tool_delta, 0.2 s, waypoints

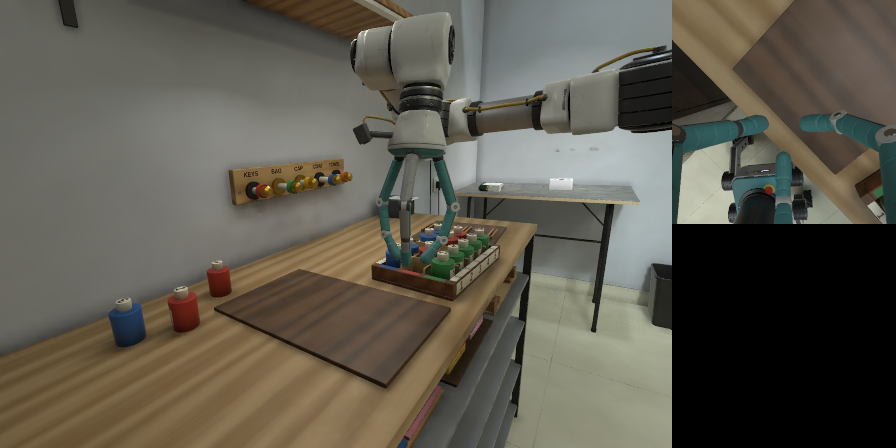R 100 163 464, -10 99 -13, 37 15 92, 34, tips 0 -23 199, 20 12 199, -20 11 199. Base. Camera 303, -1 23 97, 100 5 0

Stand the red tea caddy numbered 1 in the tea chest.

R499499500500500500499t500500500i500500500m500500500 B515502559
